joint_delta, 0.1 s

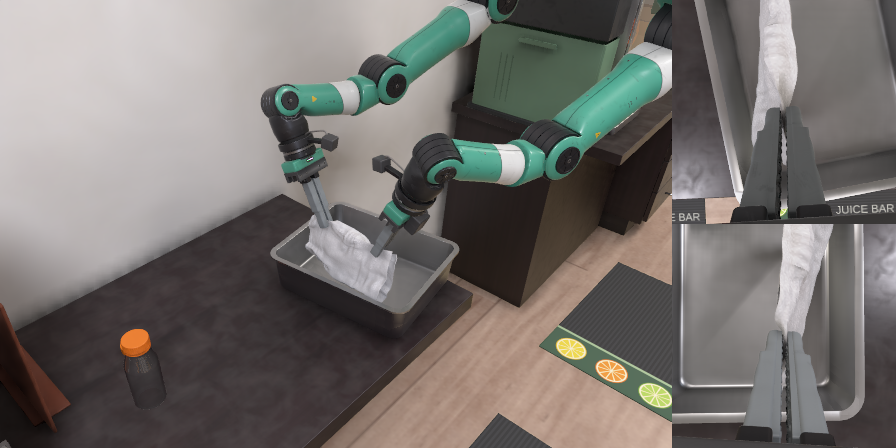R joints 10 58 41 -155 105 -102, 490 -184 889, -6 42 -90, 99 13 0, 3. L joints -17 52 55 -158 96 -62, 479 -46 889, 4 -41 -91, -100 -10 0, 3. Torso joints 242. Base. Camera 1120 520 1524, -56 -60 -56, -73 68 0

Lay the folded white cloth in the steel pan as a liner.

R500449497482452471502 L491438508496445494502 B500500500
